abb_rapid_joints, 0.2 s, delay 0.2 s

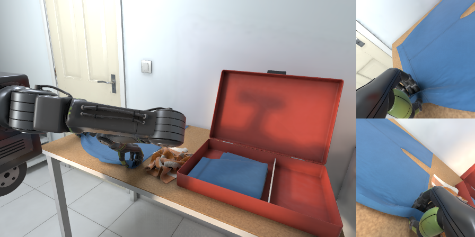R joints 73 69 -108 137 17 -71 97, 377 -253 13, 6 0 -100, 98 -16 6, 16, tips 16 37 121, 21 65 124, 4 71 124, -12 72 122, -28 73 109. L joints 82 42 -105 101 39 -51 73, 544 150 14, 5 -1 -100, -98 17 -6, 17, tips 16 -36 121, 21 -65 124, 4 -71 124, -12 -71 122, -28 -73 109. Torso joints 386. Base. Camera -304 -689 501, 90 29 -33, 32 -95 4
T_ROB_R: MoveAbsJ [73.3,69.5,-108.2,136.8,17.4,-71.2,96.7], vmax, fine, tool0;
T_ROB_R: g_MoveTo 16.2;
T_ROB_R: Set_thumb [16.0,36.8,121.2];
T_ROB_R: Set_index [20.6,64.8,123.6];
T_ROB_R: Set_middle [4.0,71.2,123.9];
T_ROB_R: Set_ring [-12.4,71.6,121.6];
T_ROB_R: Set_little [-27.7,73.3,109.4];
T_ROB_L: MoveAbsJ [81.7,42.4,-105.4,101.4,38.6,-51.1,72.5], vmax, fine, tool0;
T_ROB_L: g_MoveTo 16.6;
T_ROB_L: Set_thumb [16.0,-36.1,120.9];
T_ROB_L: Set_index [20.8,-64.8,123.6];
T_ROB_L: Set_middle [4.2,-70.6,123.8];
T_ROB_L: Set_ring [-12.3,-70.7,121.6];
T_ROB_L: Set_little [-27.7,-73.0,109.4];
Set_torso [386.4];
Set_base [0.0,0.0,0.0];

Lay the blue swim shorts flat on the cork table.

T_ROB_R: MoveAbsJ [73.5,69.2,-108.0,135.8,18.2,-70.6,96.3], vmax, fine, tool0;
T_ROB_R: g_MoveTo 31.8;
T_ROB_R: Set_thumb [14.4,23.7,124.9];
T_ROB_R: Set_index [20.7,69.3,126.0];
T_ROB_R: Set_middle [4.0,68.4,125.9];
T_ROB_R: Set_ring [-12.4,69.4,121.6];
T_ROB_R: Set_little [-27.5,71.1,109.4];
T_ROB_L: MoveAbsJ [81.7,41.6,-105.3,99.8,39.6,-50.5,71.5], vmax, fine, tool0;
T_ROB_L: g_MoveTo 34.3;
T_ROB_L: Set_thumb [15.1,-22.6,125.4];
T_ROB_L: Set_index [20.8,-70.8,125.6];
T_ROB_L: Set_middle [4.2,-70.6,125.8];
T_ROB_L: Set_ring [-12.4,-67.6,121.6];
T_ROB_L: Set_little [-27.7,-69.3,109.1];
Set_base [-0.2,0.1,0.0];
